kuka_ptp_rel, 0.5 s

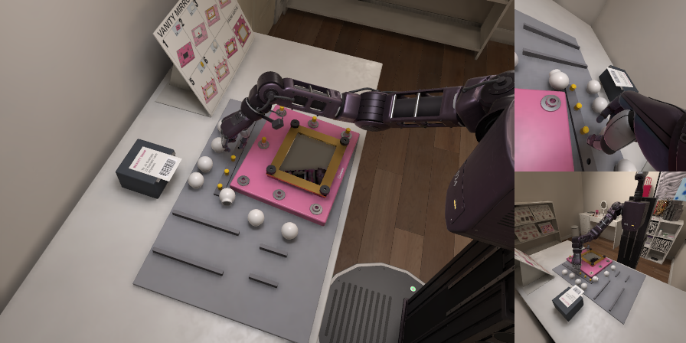R joints 44 19 -25 68 -134 70 155, 616 -127 74, -1 -1 -100, 78 63 -1, 13, tips 12 21 105, 13 58 106, 5 36 62, -8 33 55, -18 33 49. Torso joints 700. Base. Camera 374 517 943, 15 -55 -82, -95 -32 4

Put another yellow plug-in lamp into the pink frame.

PTP_REL {A1 0.74, A2 -1.15, A3 -0.33, A4 -3.16, A5 0.31, A6 -1.48, A7 -2.04}
GRIP(14.2)
SET_ring({ring_x 0.1, ring_y 0.9, ring_z 0.6})
SET_little({little_x -0.3, little_y -0.3, little_z 0.9})
